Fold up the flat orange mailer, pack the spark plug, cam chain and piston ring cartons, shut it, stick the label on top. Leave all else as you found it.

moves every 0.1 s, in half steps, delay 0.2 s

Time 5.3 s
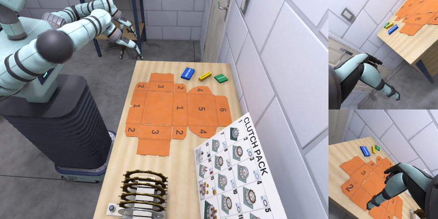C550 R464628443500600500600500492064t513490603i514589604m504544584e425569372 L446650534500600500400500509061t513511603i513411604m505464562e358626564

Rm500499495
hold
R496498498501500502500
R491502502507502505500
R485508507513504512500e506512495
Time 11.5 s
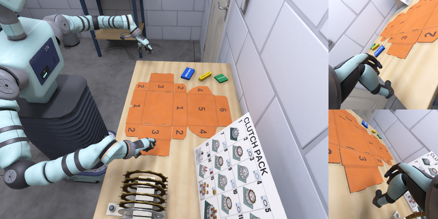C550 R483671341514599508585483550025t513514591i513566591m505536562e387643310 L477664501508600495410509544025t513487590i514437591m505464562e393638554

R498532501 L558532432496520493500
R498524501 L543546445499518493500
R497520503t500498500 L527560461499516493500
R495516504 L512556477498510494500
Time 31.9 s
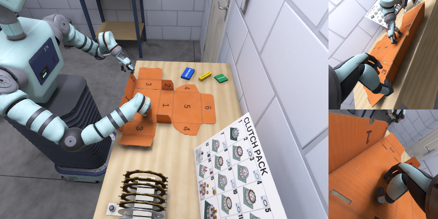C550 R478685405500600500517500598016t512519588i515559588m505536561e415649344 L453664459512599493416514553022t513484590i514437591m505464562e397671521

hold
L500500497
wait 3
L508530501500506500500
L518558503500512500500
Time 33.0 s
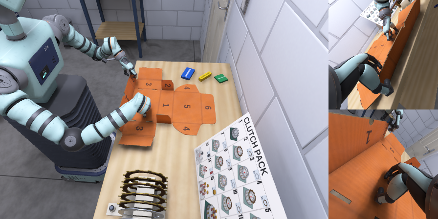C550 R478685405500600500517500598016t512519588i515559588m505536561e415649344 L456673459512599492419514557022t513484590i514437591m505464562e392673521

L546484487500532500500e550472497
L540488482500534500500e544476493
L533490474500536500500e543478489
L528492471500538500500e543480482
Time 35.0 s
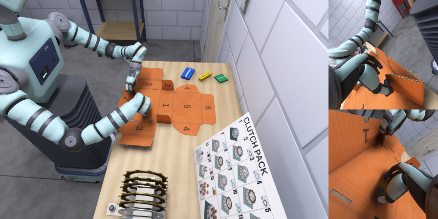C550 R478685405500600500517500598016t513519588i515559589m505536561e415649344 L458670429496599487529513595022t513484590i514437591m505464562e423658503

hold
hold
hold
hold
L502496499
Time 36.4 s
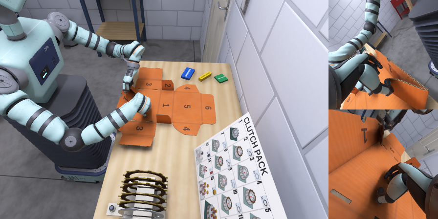C550 R478685405500600500517500598016t513519588i515559589m505536561e415649344 L456667428496599490525510596022t514484590i514437591m505464562e425655504

L507482499511466501500
L507480499511466501500t500500499
L506482498511466501500
L503482497511466501500
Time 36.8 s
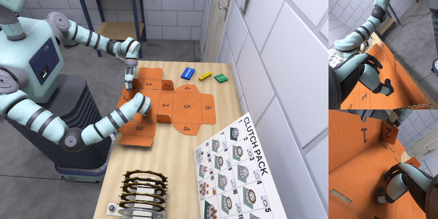C550 R478685405500600500517500598016t513519588i515559588m505536561e415649344 L458663428496600498499502600022t514484591i514437591m505464562e426653505

L502484496510466502500e513482497
L502486496510466502500e513482494
L499488496511466501500e515476495
L500488497511466501500e516472497
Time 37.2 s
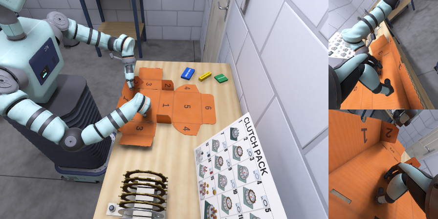C550 R478685405500600500517500598016t513519588i515559588m505536561e415649344 L459660428495600505473493596022t514484590i514437591m505464562e429648506

L499490498511466501500e516472494
L499492498510468502500
L502496499507480502500
hold
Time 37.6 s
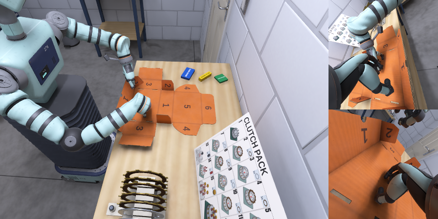C550 R478685405500600500517500598016t513519588i515559589m505536561e415649344 L459658427492599512449485585022t514484590i514437591m505464562e433643505

L500498500
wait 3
Lt500501501i500499502m500500501
Lt500504507i500494509m500499510
Lt501513513i501484513m499492527
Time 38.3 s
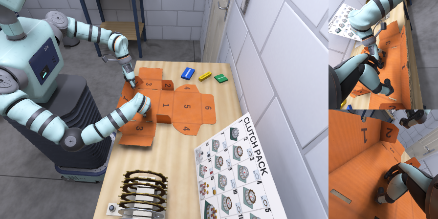C550 R478685405500600500517500598016t513519588i515559589m505536561e415649344 L459657427490598515442482580022t514484590i514437591m505464562e434640505

Lt501521512i502480511m498468539
Lt501521507i504484505m499450532
Lt499515501m499454517
Lt498507499i502496499m500476503
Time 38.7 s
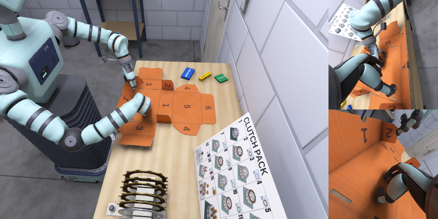C550 R478685405500600500517500598016t513519588i515559589m505536561e415649344 L459657427490598515442482580054t515500604i515417605m503448597e434640505

Lm500490499
hold
L501500502501492502500m500497500
L501506504503476503500
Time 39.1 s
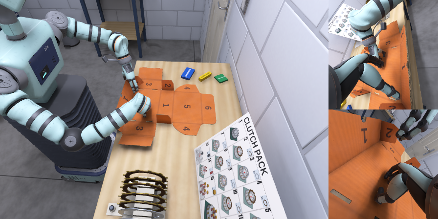C550 R478685405500600500517500598016t513519588i515559589m505536561e415649344 L459657427490598515442482580081t513510603i517412604m503413605e434640505

L498510504502466506500
L494512502504464507500
L490516503505462506500
L487520503505462506500e503496497
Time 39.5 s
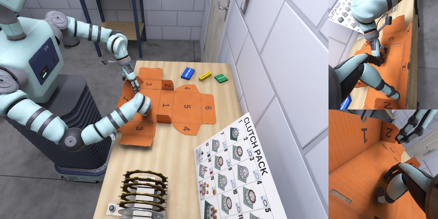C550 R478685405500600500517500598016t513519588i515559589m505536561e415649344 L459659428484598514429479567081t513511603i517411604m503410605e435639505

L488526505504464507500e500502497
L494534508504464507500e499504498
L499536511505462506500e498504501
L502536514504462507500
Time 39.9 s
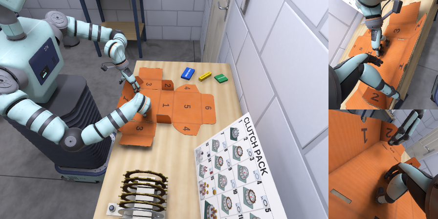C550 R478685405500600500517500598016t513519588i515559589m505536561e415649344 L456664429476596511414473544081t513511603i517411604m503410605e435637505

L505530512504470507500
L504524507503484503500
L510516502501496502500
L523508499501500504500
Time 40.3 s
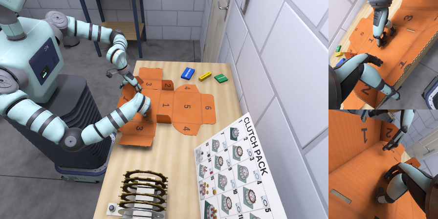C550 R478685405500600500517500598016t513519588i515559589m505536561e415649344 L456672431469595507408468521081t513511603i517411604m503410605e435638505

L531502497502500509500
L529498497503500513500
L526498496503500516500t499493503
L527496498503500513500t499491503
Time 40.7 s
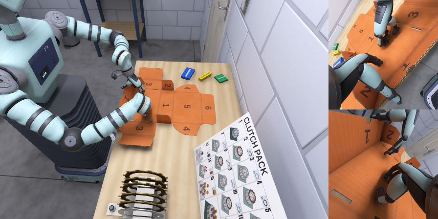C550 R478685405500600500518500598016t512519588i514559589m505536561e415649344 L460673431464593508409463520081t513517601i517411604m503410605e435638503

L523500499503500513500t500489504
L513504500503502516500t500488504
L506508500504502520500t500488504
L500512500505500522500t500488504
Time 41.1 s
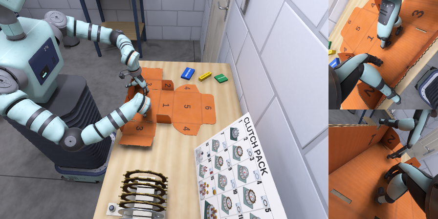C550 R478685405500600500518500598016t512519588i514559589m505536561e415649344 L465673431453588511414452518081t512515601i517411604m503410605e437635499

R500506500500508500500 L500510500503500516500
R504490505502522499500 L498506501501500507500t500489503
R508462509504534499500 Lt501489503
R509432513506538498500t500498501e501490489
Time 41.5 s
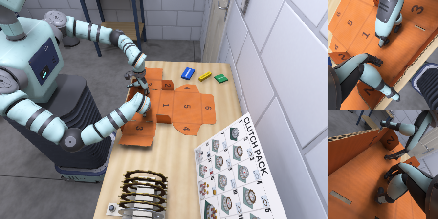C550 R479684405500600500522500598017t513519589i514560589m505536561e415650344 L465673431442580513422440517081t512512603i517411604m503411605e439633495

R500420506505536496500m500500501e501486483 Lm500498500
R488422492505534496500 Lt501490503
R488452489503522497500t500499500m500500501
R495484494
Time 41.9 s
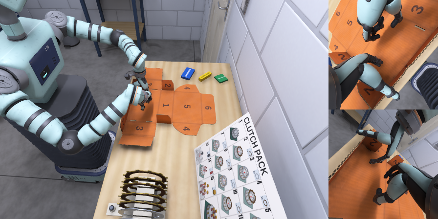C550 R479671406503600503547496588021t514516591i514563591m505536561e415648341 L465673431442580513422440517081t512510603i517411604m503411605e439632495

Lm501498501
R500498503 Lt502489503
hold
L496508501
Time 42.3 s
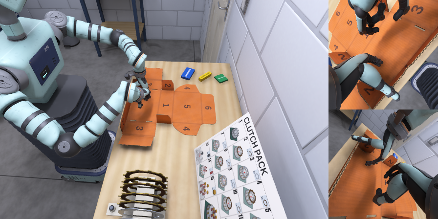C550 R478667405504600503553495585021t514516591i514563591m505536562e414646337 L465673431441580513422440517081t512511603i517411604m503411605e439632495

L500498500500500500500
R500498500
Lm500499499
Lt501493502m499501499
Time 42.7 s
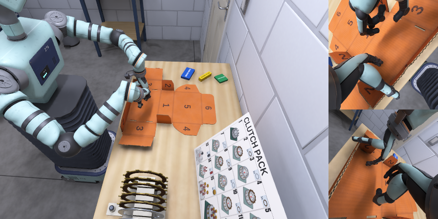C550 R478667405504600503553495585021t514516591i514563591m505536562e414646337 L465673431442580513422440517081t513508604i517411604m504409606e439632495

hold
Lt501494501
hold
R497494500500502500500 L494506502t501494501
R495486497502506499500 L494512505t501496501
R480472480503516497500 L494512505500502500500
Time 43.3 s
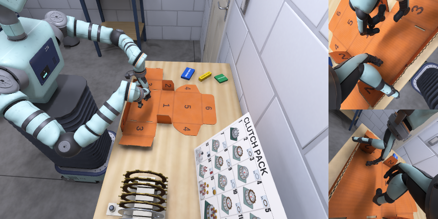C550 R478667405504600503553495585021t514516591i514563591m505536562e414646337 L465673431441580513422440517081t513508604i517411604m503410605e439632495

R462460459503528497500
R449460449503534497500 Lt499493502m500499501
R440468446505534496500
R436482444505534496500 L495510504500500503500
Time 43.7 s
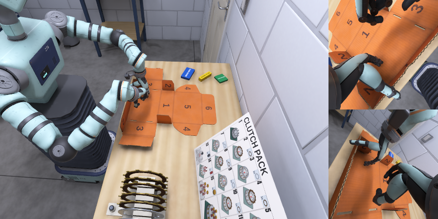C550 R474661400506600504563493578021t514516591i514563591m505536562e411645331 L465673431442580513422441518081t514511603i517411604m504411604e439633496

R435496445504536499500e435506445 Lt499491502
R435506445504536499500e430510452 Lt498491502m500498501
R433510447504534499500e424506454 Lt498490502
R449522459503526500500e436512471
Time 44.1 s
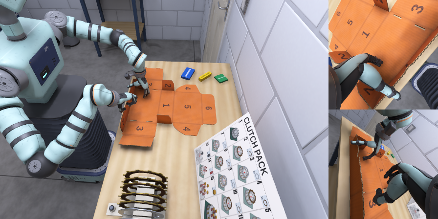C550 R461657388511599506581488558021t514516591i514563591m505536562e398645317 L465673431442581513421441517081t514511603i517411604m504411605e439633496

R473538478500516500500
R489534493 Lm500497501
R497514500 Lt498494501
Lt498495501
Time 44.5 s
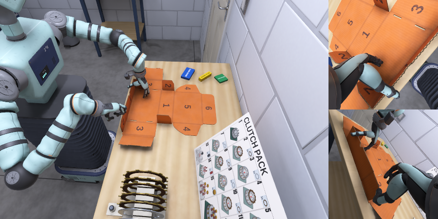C550 R450663379513599506590485541021t514516591i514563591m505536562e383648311 L465673431442581513421441517081t513508603i517411604m503411605e439633496

Lt498496500
Lt498498500
R500498503 Lm500496500
Lt498498500m499495500
R502498506
Lm499494499
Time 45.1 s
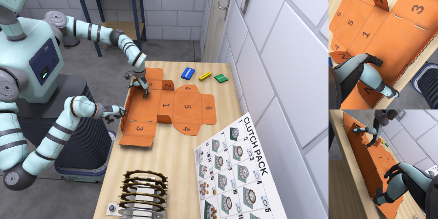C550 R450665379513599506590486540021t514516591i514563591m505536562e382649311 L465673431443581513421441517081t513508603i517411604m504412606e439633496

Lt499498500m500494499
Lm500493499
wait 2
Lm500493499
Lm500492499
hold
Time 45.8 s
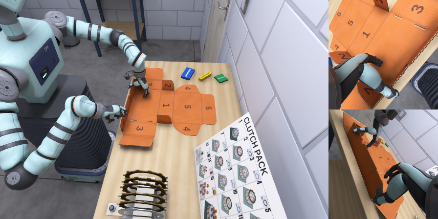C550 R450665379513599506590486540021t514516591i514563591m505536562e383649311 L465673431443581513421441517081t513506603i517411604m504412605e439633496

hold
hold
Lm499491499
hold
hold
Lt499499500
R500498503 Lm499490499
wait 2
Lt500499500
Lm500489499
hold
Lt500499501
R501504502
R508522501500502500500
R518536500
R527532501 Lt499498500m499488498
R534520500500496500500
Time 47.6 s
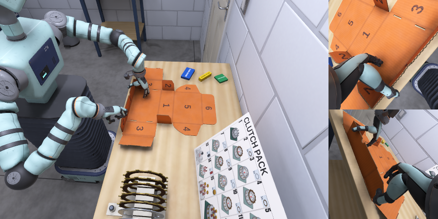C550 R451667379513599506591486540021t514516591i514563591m505536562e382651312 L465673431443581513421442517081t514507603i517411604m504411605e439633496

R535506501500484500500
R537496503500472500500
R536494508500468500500
R536496514500466500500i500501500 Lm499487498
